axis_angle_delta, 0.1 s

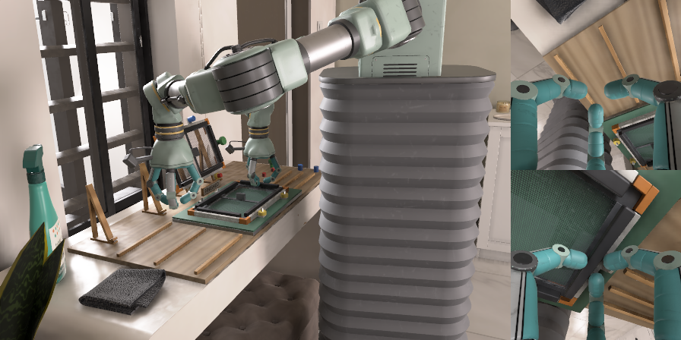R 393 -162 43, 1 -1 -100, -26 -97 0, 20, tips 0 -19 133, 15 9 132, -15 9 132. L 487 305 143, 0 0 -100, 97 -25 0, 22, tips 0 19 133, 16 -10 133, -17 -10 133. Base. Camera 114 1224 504, 20 -94 -28, -98 -20 -3

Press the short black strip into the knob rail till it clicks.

right position: 0.1 0.5 0.6; gripper: 2.2; thumb: 0.0 0.0 0.0; index: 0.1 0.0 0.0; middle: 0.0 0.0 0.0
left position: 0.0 0.0 0.0; thumb: 0.0 0.0 0.0; index: 0.0 0.0 0.0; middle: 0.0 0.0 0.0
base: 0.0 0.0 0.0
